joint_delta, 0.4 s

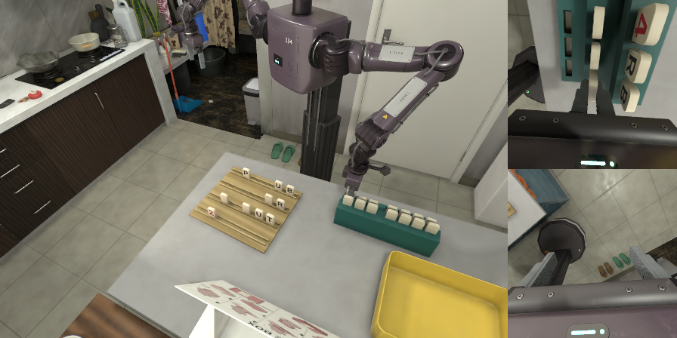R joints 7 132 2 124 -70 39 130, 354 -370 390, 0 0 -100, 0 -100 0, 110. L joints 74 122 -112 126 -56 -13 27, 169 463 106, 0 0 -100, 88 47 0, 11. Torso joints 836. Base. Camera 826 894 943, -36 -63 -69, -83 55 -6

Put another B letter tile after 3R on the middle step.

R501501501499499502499500 L506489477489517492495489 T499 B500500500
